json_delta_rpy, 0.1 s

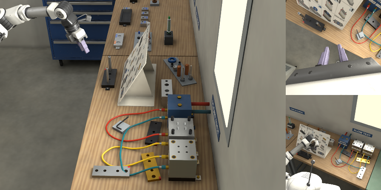R 730 86 321, 32 0 -95, 33 -94 11, 28. Base. Camera 490 -1533 1230, 25 77 -59, 95 -32 -1

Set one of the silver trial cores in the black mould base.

{"arm": {"position": {"x": 24.0, "y": -8.9, "z": 0.9}, "rotation": {"roll": 0.8, "pitch": -1.4, "yaw": -1.5}}}
